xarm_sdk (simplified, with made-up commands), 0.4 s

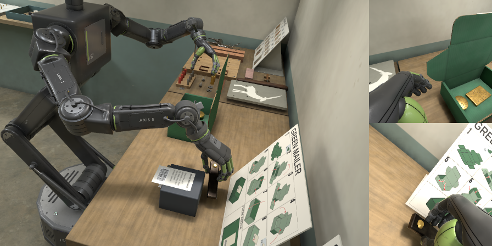R 658 -339 889, 2 1 -100, 100 0 2, 25, tips 15 26 124, 21 65 126, 4 68 125, -12 69 121, -27 64 109. L 508 202 991, -9 -57 -82, -99 14 1, 80, tips 15 1 124, 21 -94 125, 4 -94 125, -12 -94 122, -27 -96 107. Base. Camera 666 -1060 1507, -14 83 -54, 97 23 10
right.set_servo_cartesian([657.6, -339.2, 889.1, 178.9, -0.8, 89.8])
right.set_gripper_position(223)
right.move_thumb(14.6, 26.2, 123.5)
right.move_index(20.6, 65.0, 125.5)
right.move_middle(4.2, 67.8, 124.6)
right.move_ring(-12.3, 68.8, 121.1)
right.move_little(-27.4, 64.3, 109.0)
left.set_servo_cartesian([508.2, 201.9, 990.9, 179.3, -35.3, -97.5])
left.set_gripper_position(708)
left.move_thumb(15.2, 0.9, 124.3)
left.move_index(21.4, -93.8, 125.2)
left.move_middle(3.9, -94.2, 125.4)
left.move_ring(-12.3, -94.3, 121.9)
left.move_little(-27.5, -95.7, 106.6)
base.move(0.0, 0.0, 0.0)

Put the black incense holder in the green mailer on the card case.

right.set_servo_cartesian([608.8, -311.1, 943.4, 179.3, -0.5, 100.6])
right.set_gripper_position(81)
right.move_thumb(17.5, 47.3, 117.5)
right.move_index(20.3, 47.5, 119.7)
right.move_middle(4.3, 64.8, 123.7)
right.move_ring(-12.3, 66.6, 121.1)
right.move_little(-27.4, 64.5, 109.1)
left.set_servo_cartesian([507.8, 202.7, 990.8, 179.3, -35.3, -97.5])
left.move_thumb(15.3, 0.8, 124.4)
left.move_index(21.4, -94.0, 125.2)
left.move_middle(4.0, -94.4, 125.4)
left.move_ring(-12.2, -94.1, 121.7)
left.move_little(-27.3, -95.4, 106.3)
base.move(0.1, 0.0, 0.0)
